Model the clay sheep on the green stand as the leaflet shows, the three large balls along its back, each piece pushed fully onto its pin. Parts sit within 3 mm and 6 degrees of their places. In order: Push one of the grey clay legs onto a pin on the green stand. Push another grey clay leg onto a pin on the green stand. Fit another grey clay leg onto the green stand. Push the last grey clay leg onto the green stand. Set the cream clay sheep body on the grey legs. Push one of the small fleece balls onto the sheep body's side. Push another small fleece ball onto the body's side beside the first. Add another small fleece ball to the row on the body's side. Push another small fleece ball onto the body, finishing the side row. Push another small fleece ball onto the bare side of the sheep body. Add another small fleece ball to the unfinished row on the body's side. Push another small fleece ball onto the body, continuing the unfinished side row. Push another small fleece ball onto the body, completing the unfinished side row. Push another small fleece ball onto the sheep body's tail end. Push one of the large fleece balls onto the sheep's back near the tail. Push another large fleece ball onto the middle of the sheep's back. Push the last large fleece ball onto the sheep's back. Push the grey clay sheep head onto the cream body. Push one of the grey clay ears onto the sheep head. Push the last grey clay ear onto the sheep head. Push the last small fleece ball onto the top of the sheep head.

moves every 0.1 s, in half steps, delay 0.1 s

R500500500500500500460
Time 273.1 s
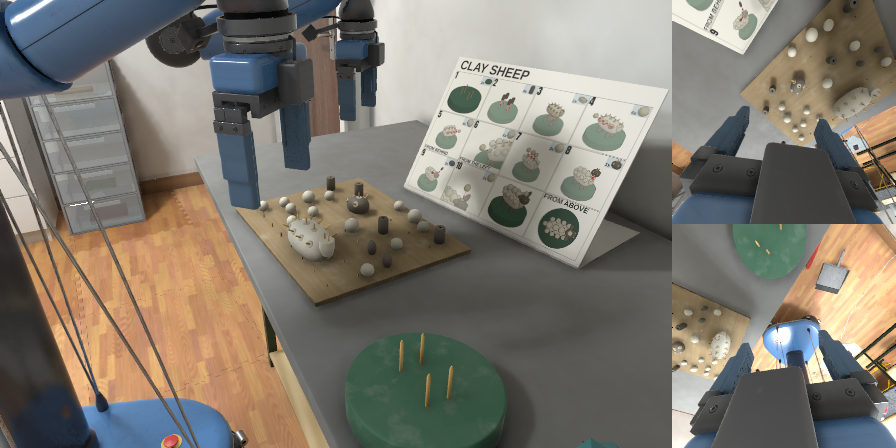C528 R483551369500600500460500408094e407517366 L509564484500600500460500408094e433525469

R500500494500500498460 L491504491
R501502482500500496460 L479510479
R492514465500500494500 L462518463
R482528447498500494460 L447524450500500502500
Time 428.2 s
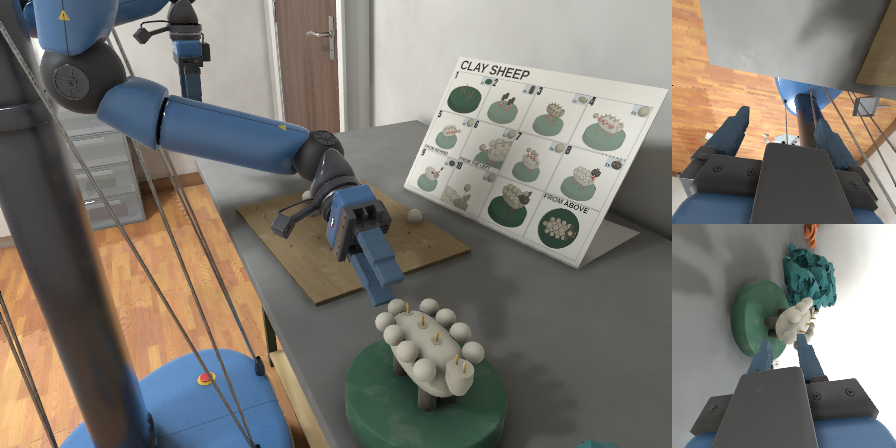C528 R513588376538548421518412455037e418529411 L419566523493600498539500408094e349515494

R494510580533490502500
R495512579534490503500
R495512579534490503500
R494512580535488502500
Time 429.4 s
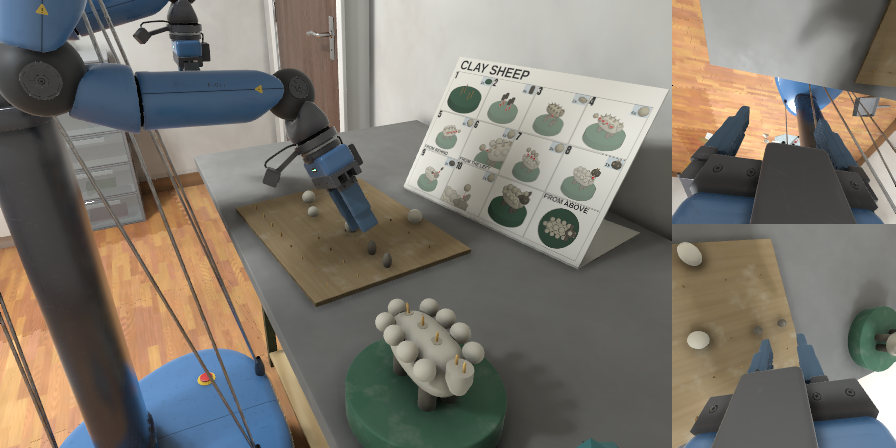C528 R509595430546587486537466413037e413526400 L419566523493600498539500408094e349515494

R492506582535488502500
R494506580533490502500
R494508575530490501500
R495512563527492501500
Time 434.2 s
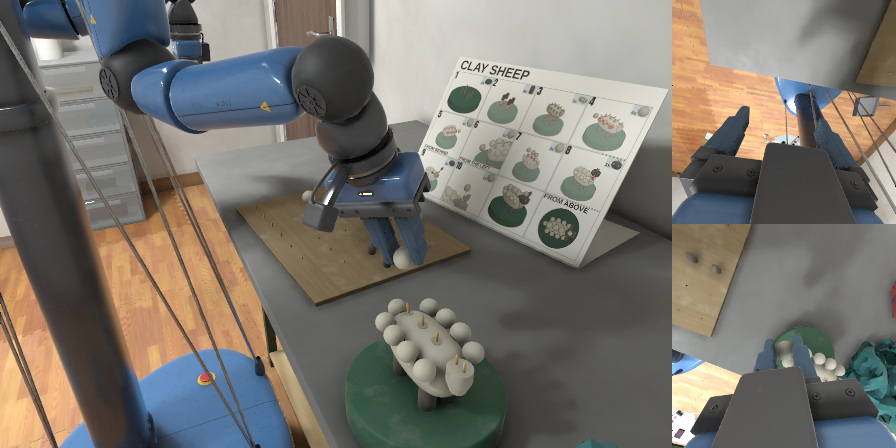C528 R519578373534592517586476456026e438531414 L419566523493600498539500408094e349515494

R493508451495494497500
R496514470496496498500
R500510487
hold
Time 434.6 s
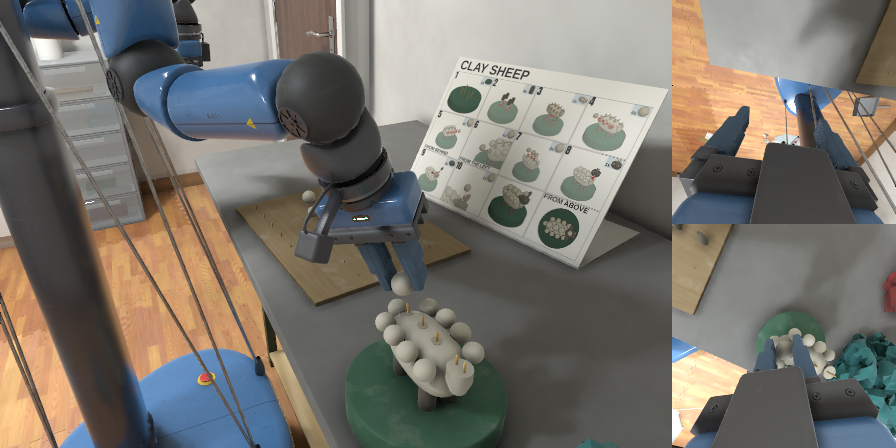C528 R518580365535592516588473460026e441531412 L419566523493600498539500408094e349515494

R500500500
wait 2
R502504496
R502508493
R502512493
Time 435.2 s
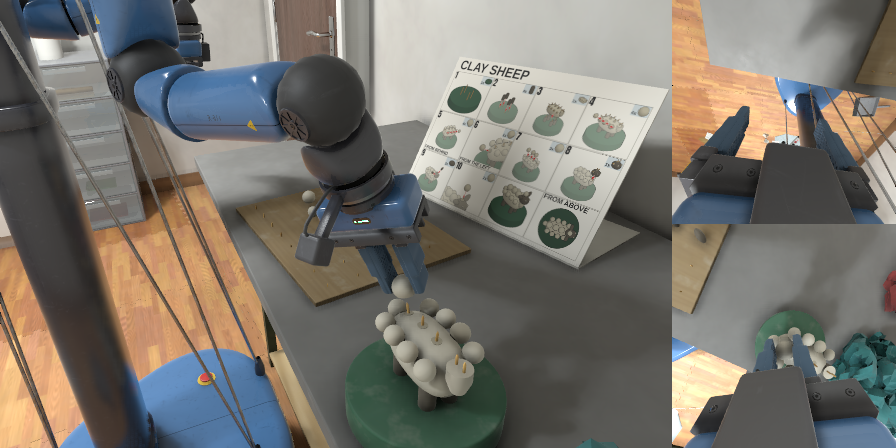C528 R518581365535592516588473460026e441531411 L419566523493600498539500408094e349515494

R502514496
R502512496
R502512496
R503510497
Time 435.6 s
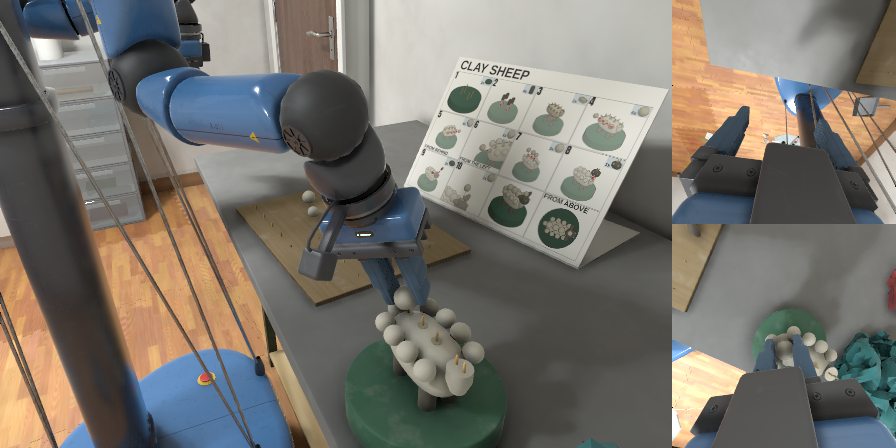C528 R519584363535592516587473459026e442531411 L419566523493600498539500408094e349515494

R502508499
R500506497
hold
hold
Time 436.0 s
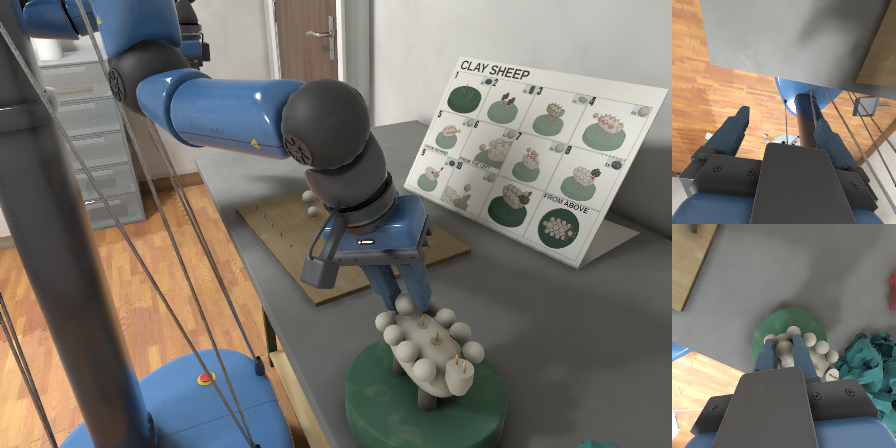C528 R519585363536592516587473460026e442531411 L418567523494600498539500408094e349515494

hold
R502504499500500503510
R502504499500500503507
hold
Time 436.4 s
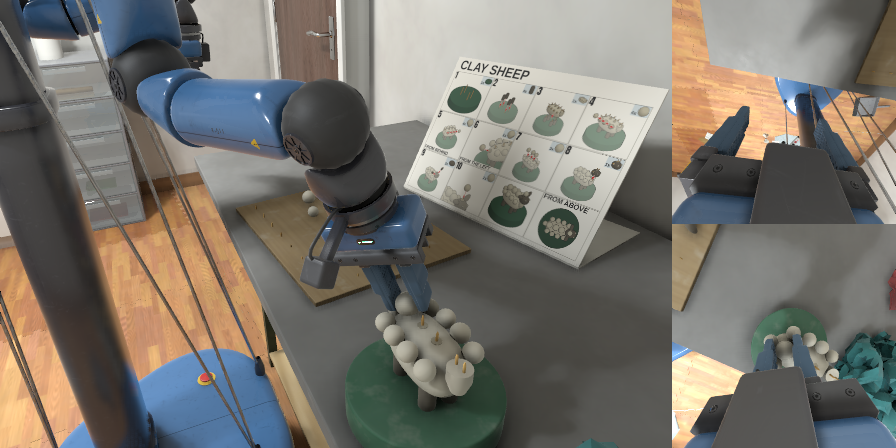C528 R519585363535592516588474460026e442531410 L418567523494600498539500408094e349515494

hold
hold
hold
hold
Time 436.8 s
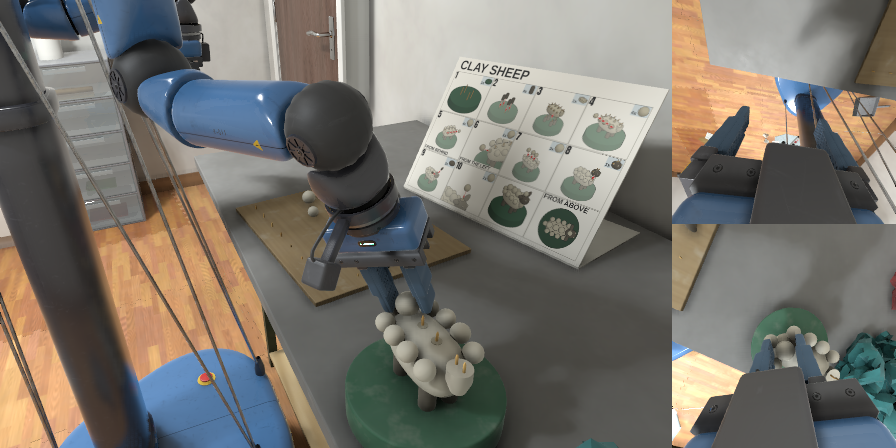C528 R519586363535592516588474460033e442531410 L419566523493600498539500408094e349515494

hold
hold
R498500501
hold
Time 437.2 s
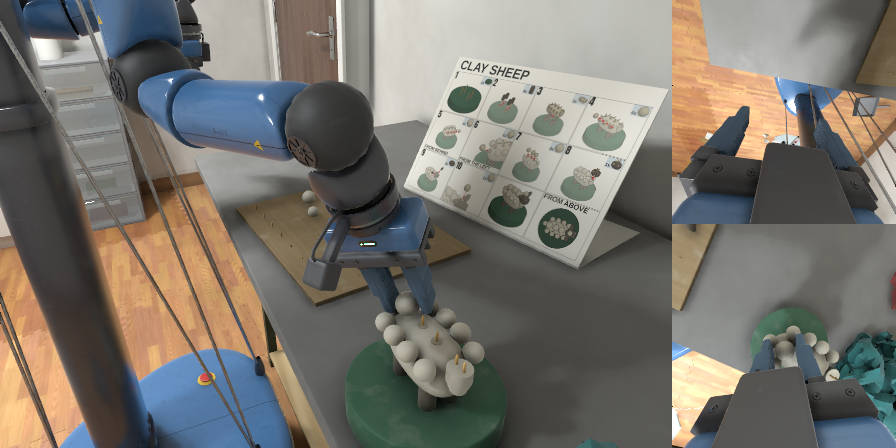C528 R519585363535592516588474460033e442531410 L419566523493600498539500408094e349515494

R498500501
hold
hold
hold
R498482507
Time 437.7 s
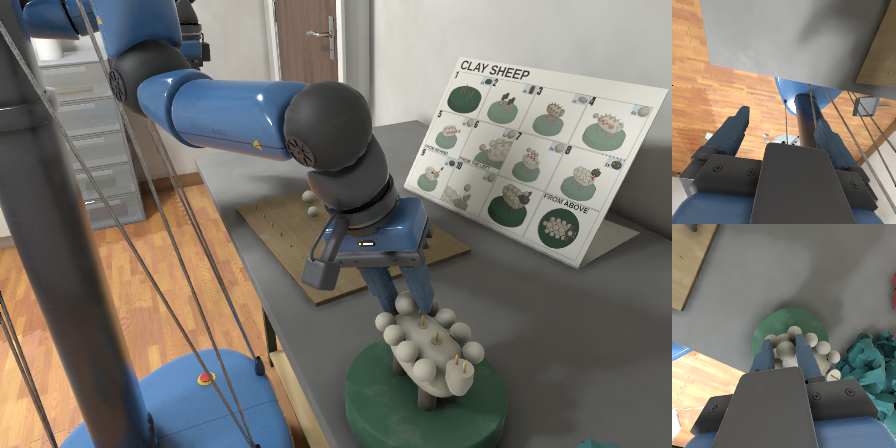C528 R519586363534592516588474460033e442531411 L419566523493600498539500408094e349515494

R496466517
R496468545503500503500
R498478564504500505500
R500488547503500503500
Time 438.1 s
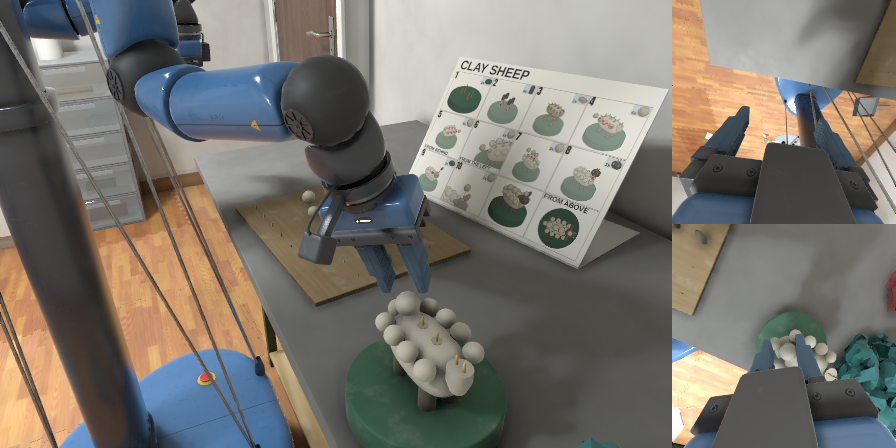C528 R518580370533593517588476459033e438531414 L419566523493600498539500408094e349515494

hold
hold
hold
hold
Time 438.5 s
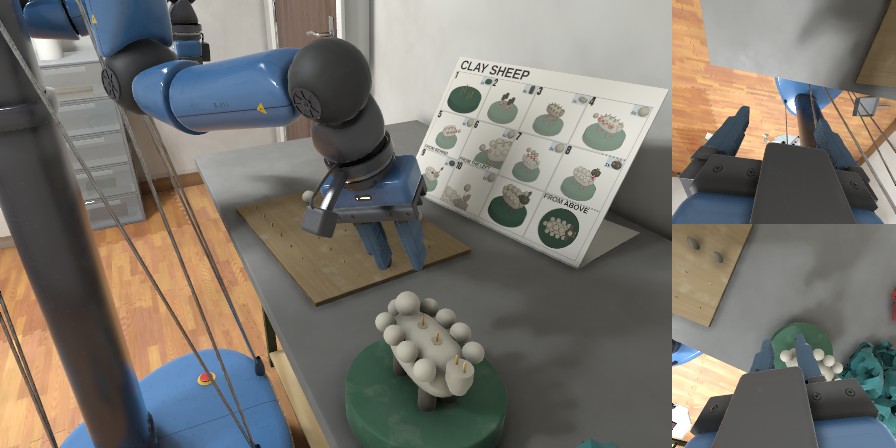C528 R518579374532593517588477459033e438531415 L419567523493600498539500408094e349515494

R500498500
R502500524501500502504
R505506569504502507500
R506512599506502511500
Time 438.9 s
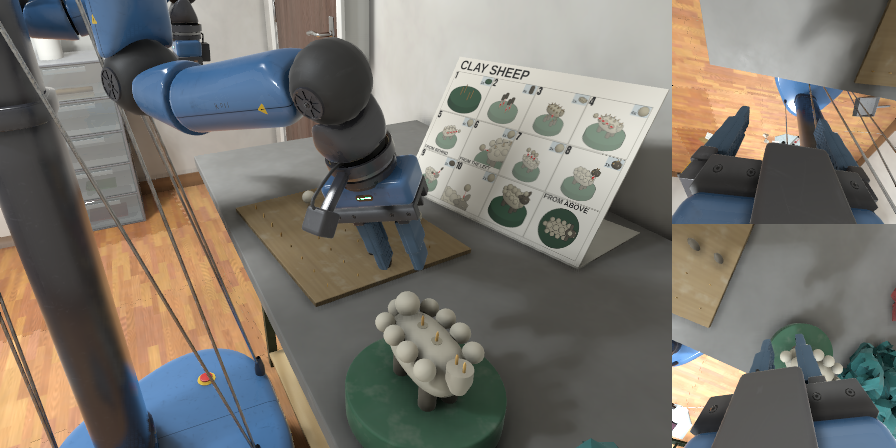C528 R518579378531593518588478459033e436531416 L419566523493600498539500408094e349515494

R508514607506500511500
R507514606505500509500
R504514606506502508500
R498516605509502508500
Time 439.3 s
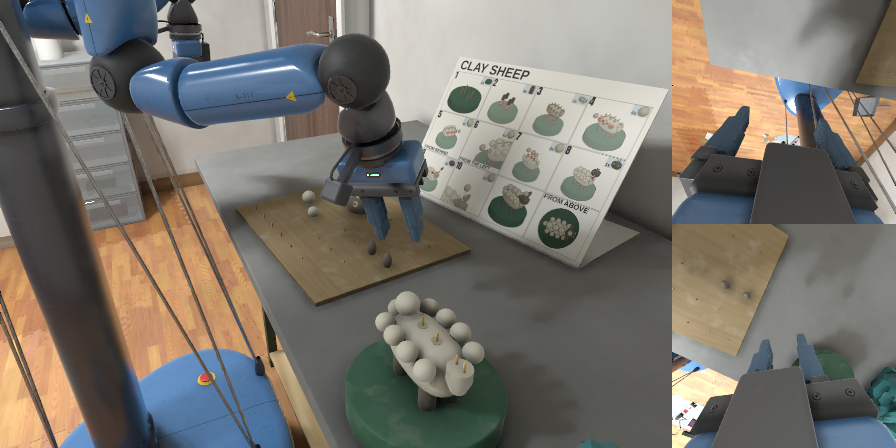C528 R520582401524595521589487457037e431531417 L419567523493600498539500408094e349515494

R494516606508502506500
R486514605507502505500
R474514604508502504500
R463516600508502501500
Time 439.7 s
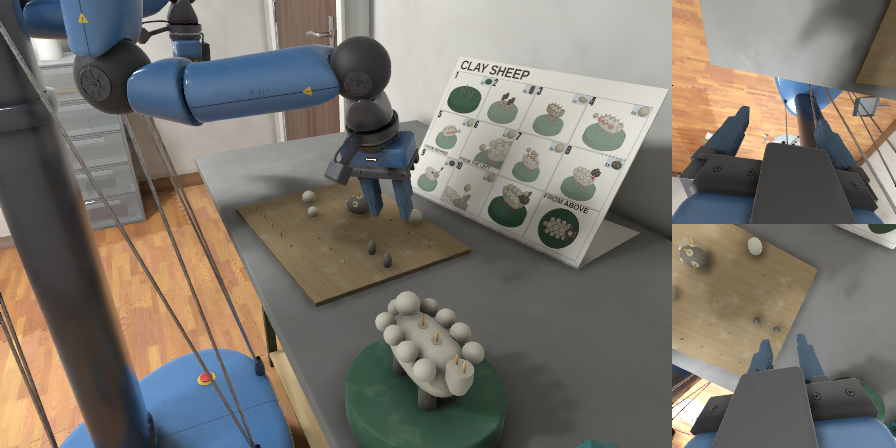C528 R518586424520595525589493455037e425530414 L419566523493600498539500408094e349515494

R458514597510502500500
R453514593512504498500
R447516593510504497500
R447516593510504497500
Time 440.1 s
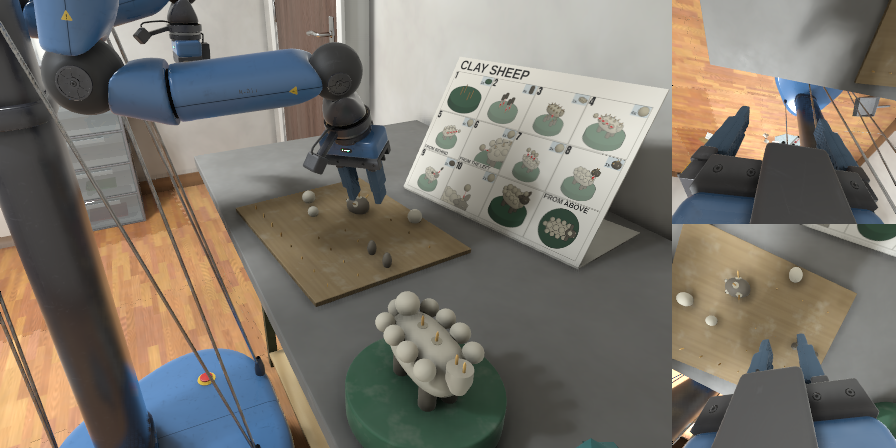C528 R508589446521593530588496453037e417529408 L419566523493600498539500408094e349515494

R449514592510502497500
R449514592510502497500
R447514593512504498500
R447516590512504498500
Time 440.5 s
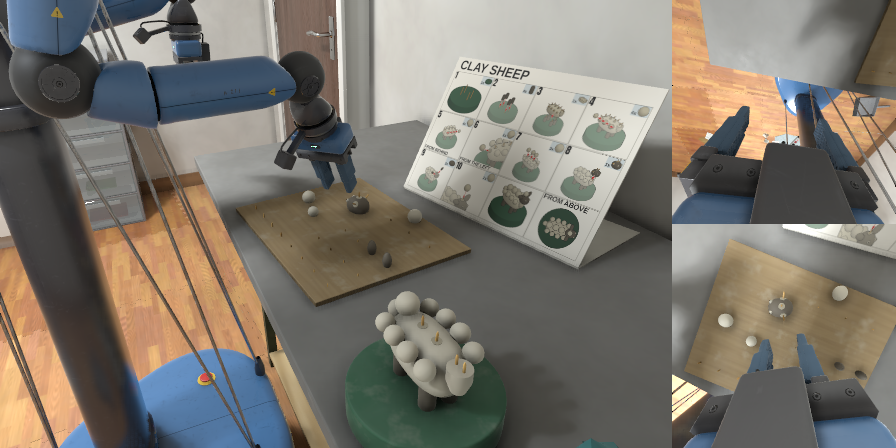C528 R497592466524590536587497450037e419528399 L419566523493600498539500408094e349515494

R452516586509502498500
R456518578509502498500
R463520565507502499500
R474524547506502501500
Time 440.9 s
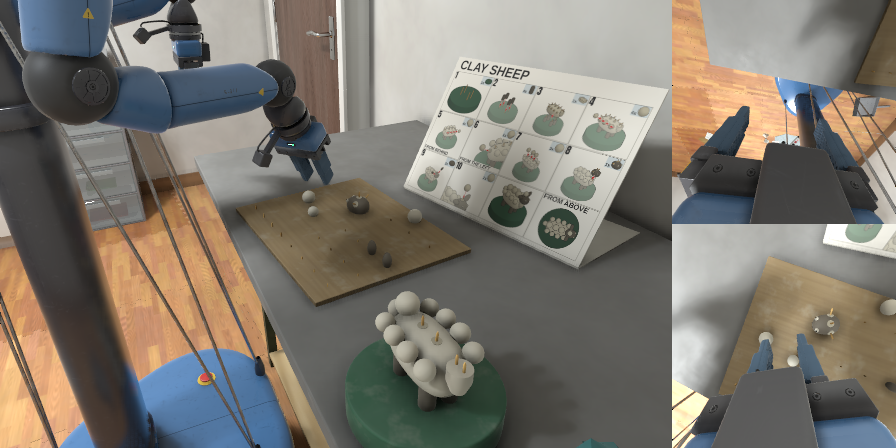C528 R486596484526588540585498448037e427529396 L419566523493600498539500408094e349515494

R484526528504500499500
R493520514
hold
R498500501501500502500
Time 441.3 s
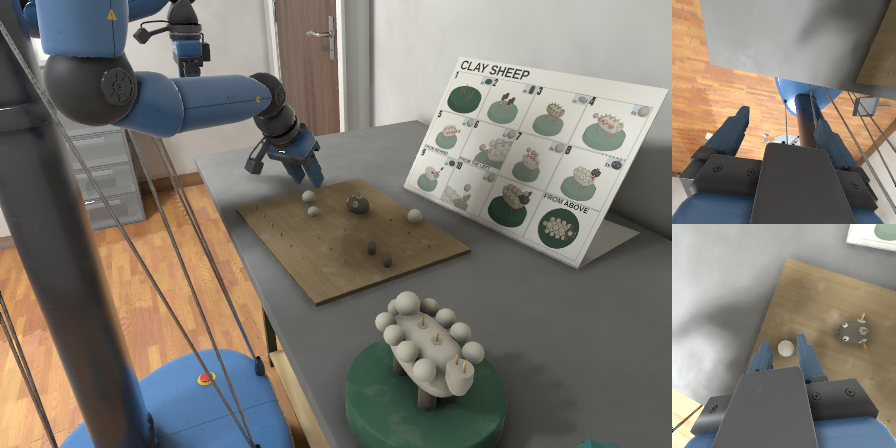C528 R483601489527587542585499448037e429529398 L419566523493600498539500408094e349515494

hold
R500500500
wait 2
R502500499
hold
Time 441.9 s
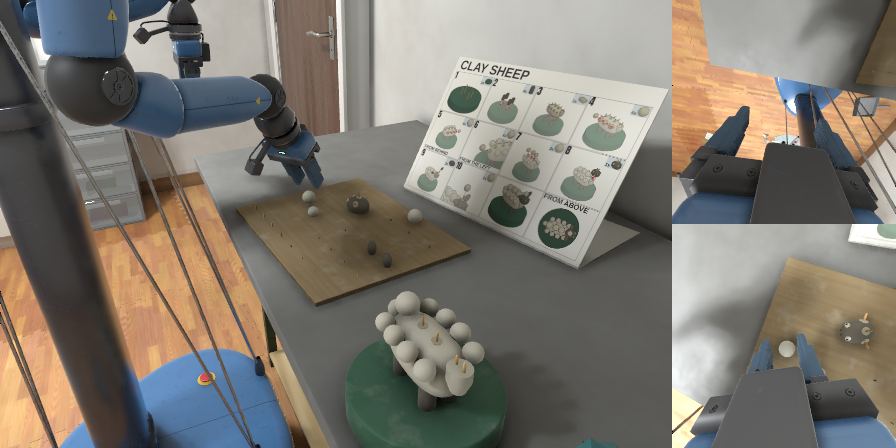C528 R483601489527586543585500448037e429529398 L419566523493600498539500408094e349515494

hold
hold
R500512500
R499526498
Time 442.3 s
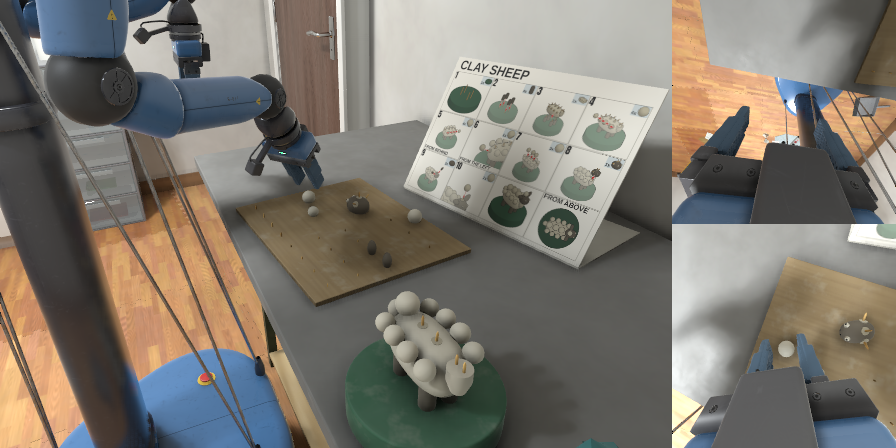C528 R483602489527586543585500448037e429529398 L419566523493600498539500408094e349515494

R499530498
R500526500
R500520500
R500514500
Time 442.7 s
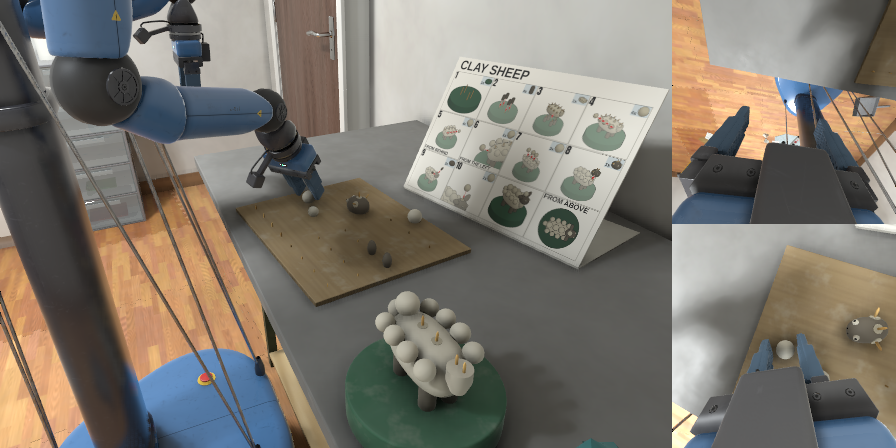C528 R483608489527586543585500448037e430530399 L419566523493600498539500408094e349515494

hold
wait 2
R500500500
R500500500500500500463
hold
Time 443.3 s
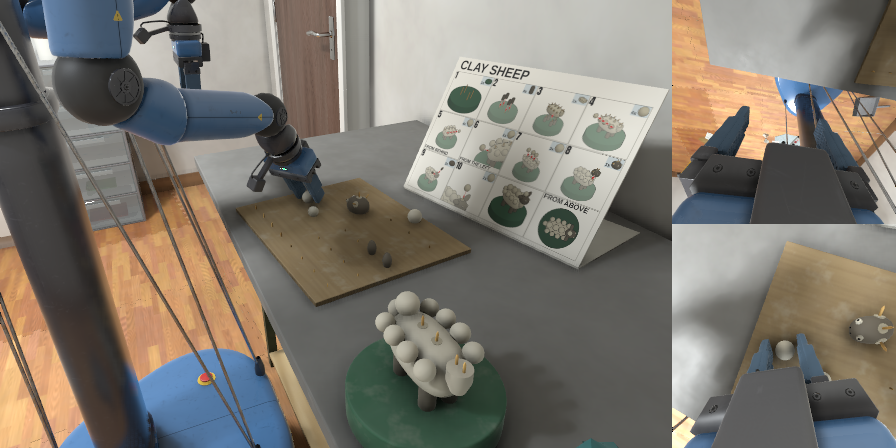C528 R483609489527586543585500448037e430530400 L419566523493600498539500408094e349515494

hold
hold
hold
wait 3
R502480499
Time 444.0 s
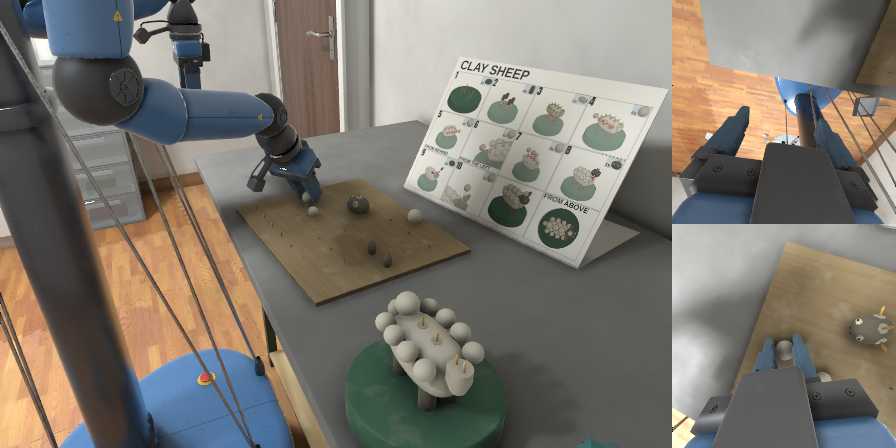C528 R483609489527586543585500448026e430530400 L419566523493600498539500408094e349515494

R505462493500502500500
R519456469498510501500
R535458445497520503500
R547466425495528504500
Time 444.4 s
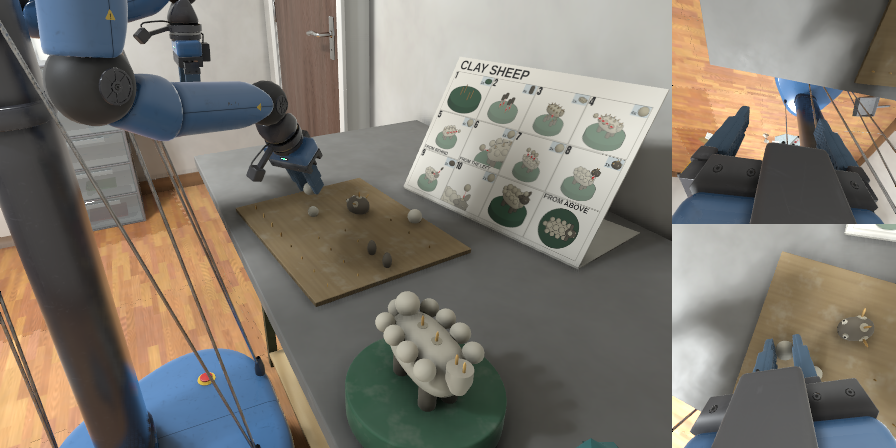C528 R486601484528587541582500443026e426528396 L419567523493600498539500408094e349515494

R555476413495532504500
R559480408497534503500
R557482406495536504500
R557482406495536504500
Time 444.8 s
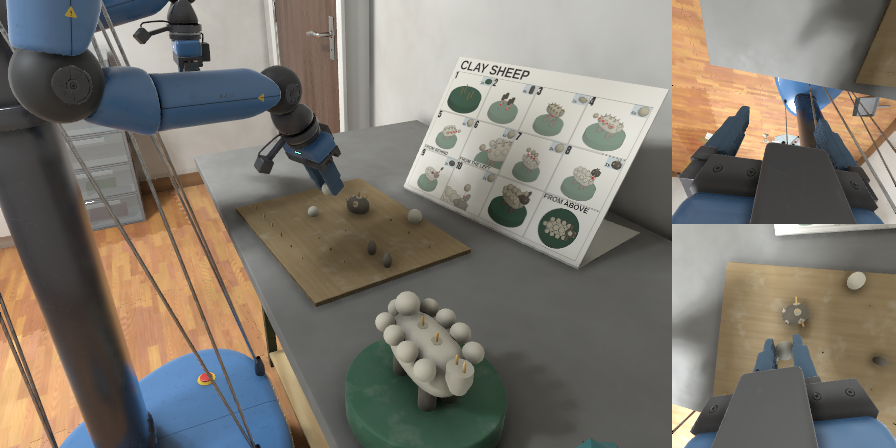C528 R498596465534589531566501425026e417527398 L419566523493600498539500408094e349515494

R559480408494534502500
R557480406494536502500
R557480406494536502500
R559482405494536505500
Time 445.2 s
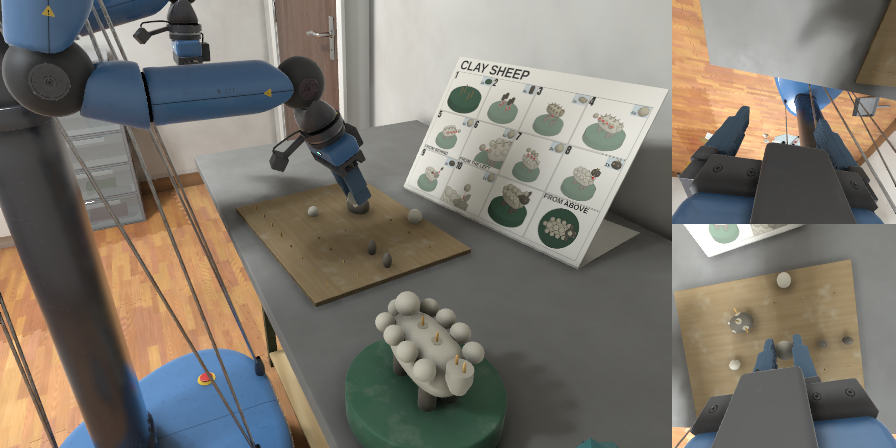C528 R510591445538591519544500410026e415528406 L419566523494600498539500408094e349515494

R559482405494536505500
R556480405494538502500
R552480403494538502500
R545480401494536502500
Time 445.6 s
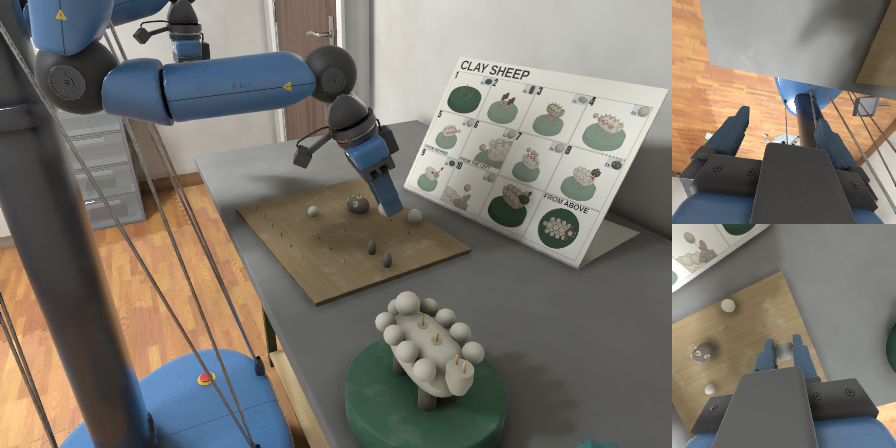C528 R523587424538592506518498402026e422530413 L419566523493600498539500408094e349515494

R537480397496536501500
R526480393496536498500
R517478392497536497500
R508478390496536495500
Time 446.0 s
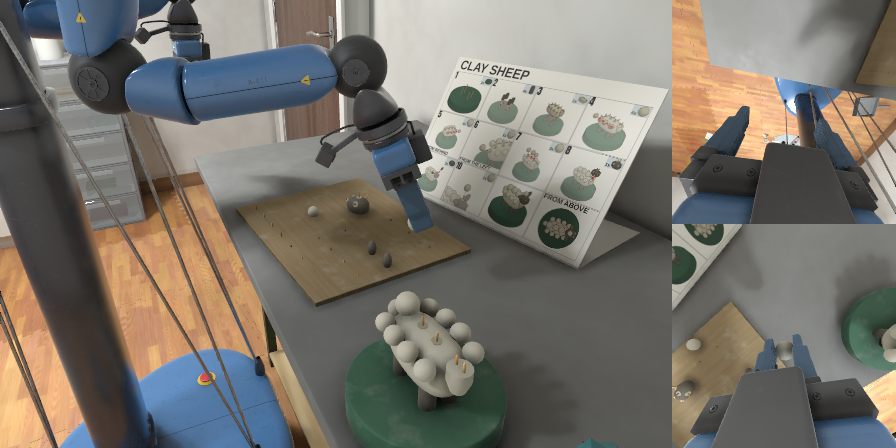C528 R530583401538592494492496400026e429531416 L419566523493600498539500408094e349515494

R499480389496536493500
R491480391495536491500
R482480393497536490500
R479480398497534490500
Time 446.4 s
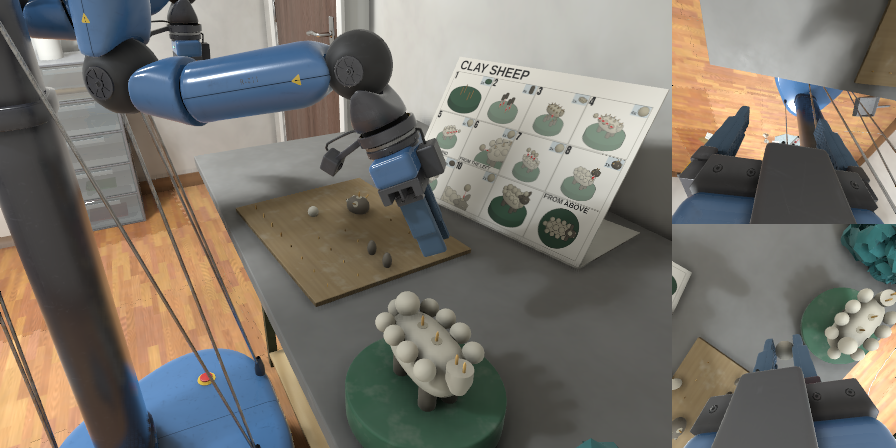C528 R528578378540590481466496406026e431531417 L419566523493600498539500408094e349515494

R476484405497532490500
R479492418495530491500
R482500432496524493500
R489510452496516495500
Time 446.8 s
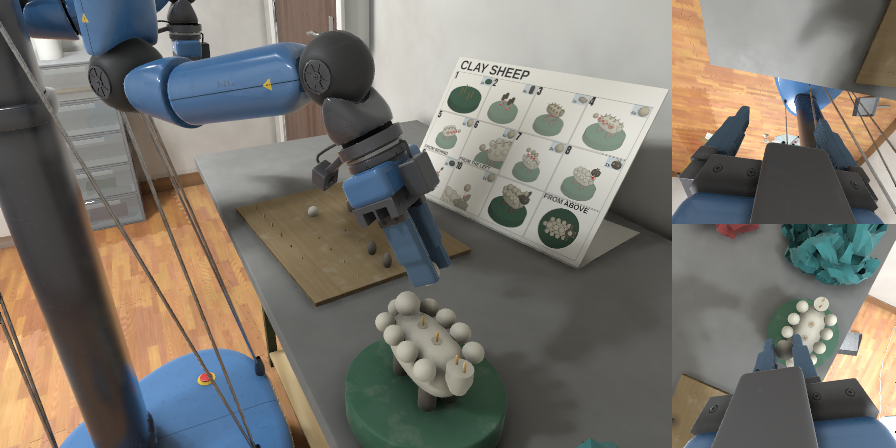C528 R524575358541586471445498417026e432531418 L419566523493600498539500408094e349515494

R493516472497510497500
R498512488
hold
hold
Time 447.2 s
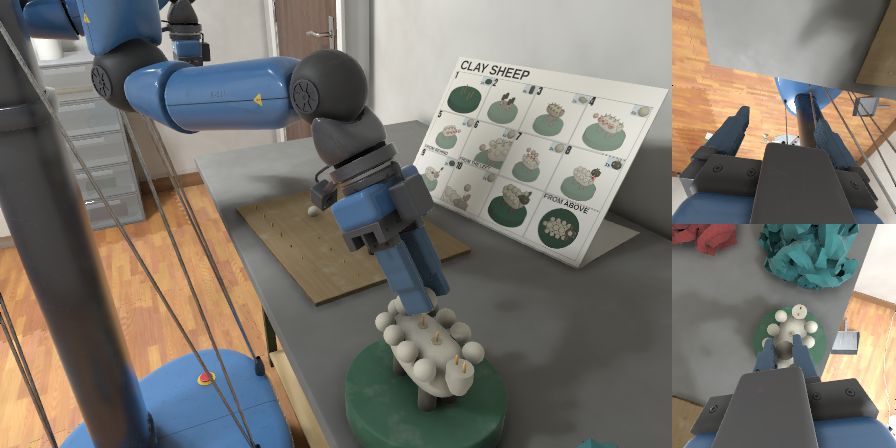C528 R522578353541585467440498420026e433531418 L419566523493600498539500408094e349515494

hold
hold
R500506500
R500512500
R500514500
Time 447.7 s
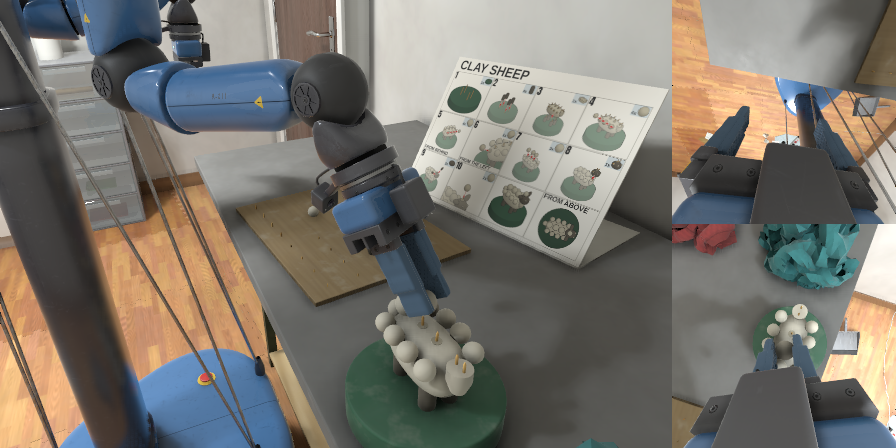C528 R522579353541585467440498420026e433531418 L419566523493600498539500408094e349515494

R500514500502500499500
R500514500
R500514500
R500512500
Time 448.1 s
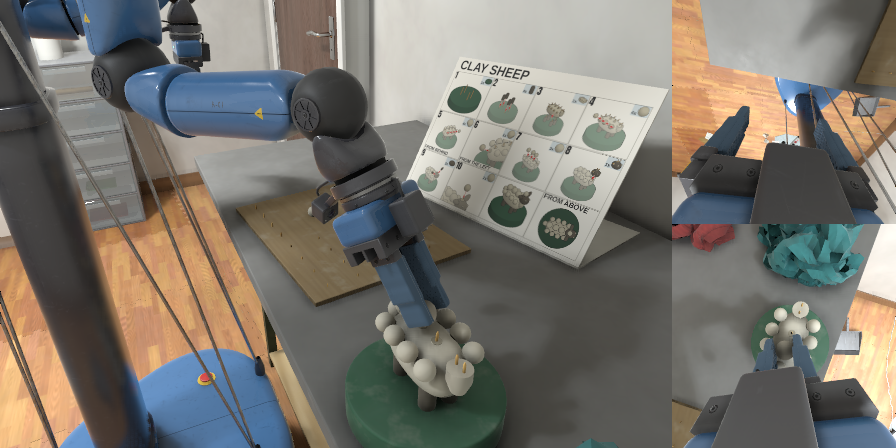C528 R523583353541585468440499420026e433531418 L419566523493600498539500408094e349515494

R500510500
hold
hold
hold
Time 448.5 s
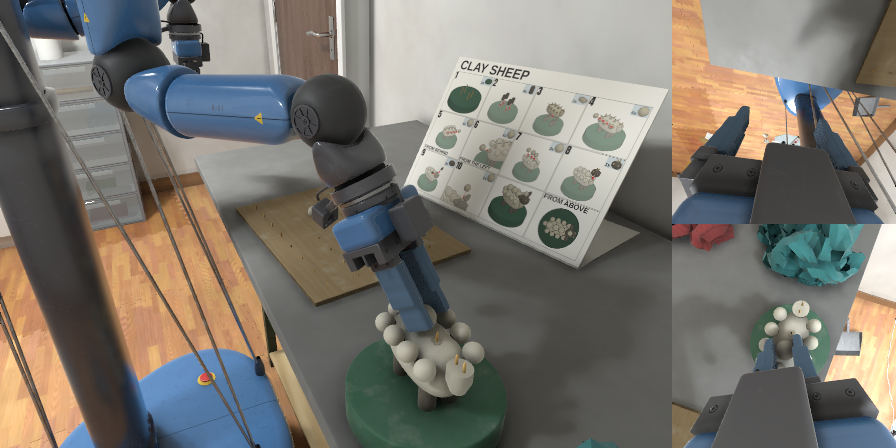C528 R523583353541585467440499420026e433531418 L418567523494600498539500408094e349515494

R500506500500500500510
R500506500500500500507
hold
hold
hold
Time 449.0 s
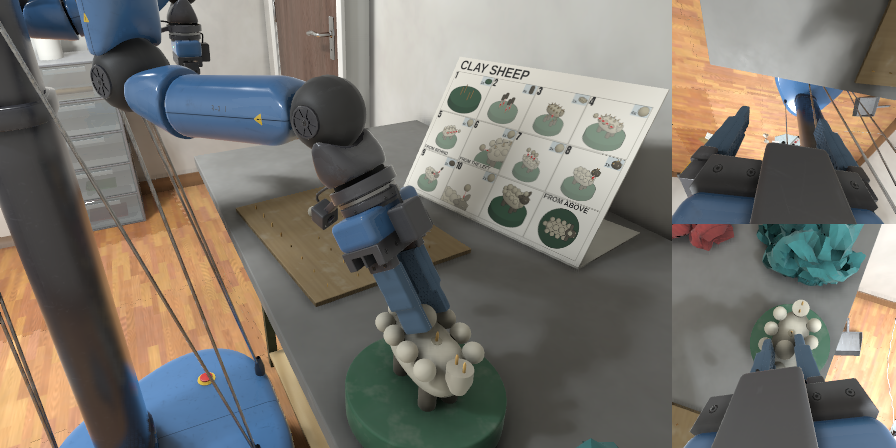C528 R522584353541585467440499420033e433531418 L419567523493600498539500408094e349515494

hold
hold
hold
hold
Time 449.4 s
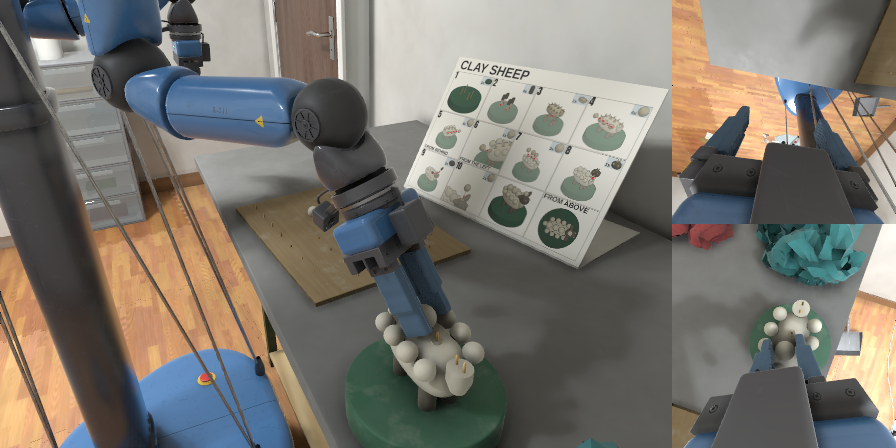C528 R523584353541585467440499420033e433531418 L419566523493600498539500408094e349515494

R500480503500500500504
R502464509500498503500
R506464536501490507500
R512474565502480512500
